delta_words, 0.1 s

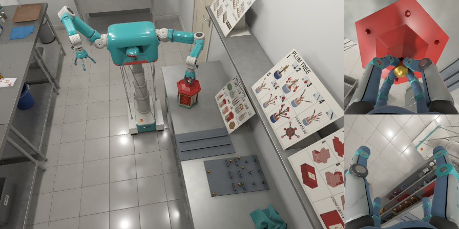R -680 1167 1347, 0 100 0, 99 0 16, 126, tips 0 -73 123, 72 0 123, 0 72 123, -72 0 123. L 147 1339 1318, 0 100 -2, 100 0 5, 17, tips 0 12 123, 14 0 122, 0 -18 123, -15 0 122. Base. Camera 2451, 0 81 59, 100 0 0

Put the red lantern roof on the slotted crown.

R right 0 L left 1 tipaway 0 close 14t500494497i489499494m499511494r511499494
